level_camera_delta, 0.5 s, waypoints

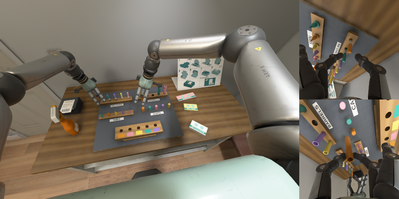R -48 519 471, -26 96 1, -17 -3 -99, 13, tips 0 -15 144, 23 86 142, 0 16 146, -23 86 142. L -363 578 517, 25 96 10, -50 4 87, 29, tips 0 24 145, 23 -102 129, 0 -22 147, -23 -102 129. Base. Camera 711, 0 78 63, 100 0 0

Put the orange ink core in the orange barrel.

R430500400500500501487t500509496i500493503m500484494r500493503 L499499501499501500499t500500500i500500500m500500500r500500500 B500499500
